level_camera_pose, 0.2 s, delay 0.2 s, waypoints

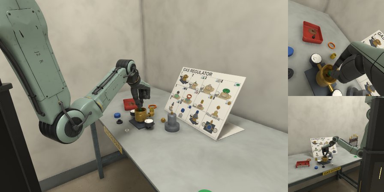R -39 324 848, 2 100 5, 46 -6 88, 0, tips 20 45 148, 22 66 151, 8 54 76, -14 52 67. Base. Camera 1235, -2 31 95, 100 6 0
R490581462502600505546494588000t500500500i500500500m500500500r500500500 B500500500

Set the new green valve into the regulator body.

R490585462503600505547494588000t501509498i501491497m500499500r500499500
